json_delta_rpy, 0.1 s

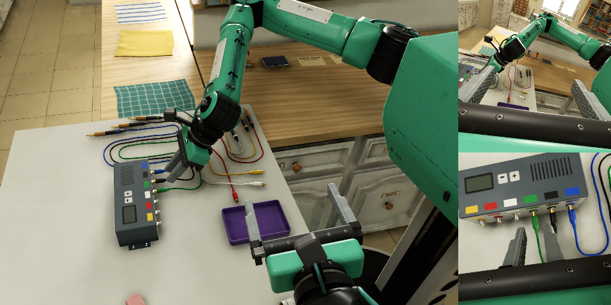R 636 -264 90, 58 -7 -81, -11 -99 1, 24. L 528 96 351, -21 -97 -7, -97 20 16, 110. Camera 741 387 769, -27 -68 -68, -94 34 3

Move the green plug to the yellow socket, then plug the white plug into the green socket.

{"right": {"position": {"x": 3.1, "y": -0.4, "z": -7.5}}}
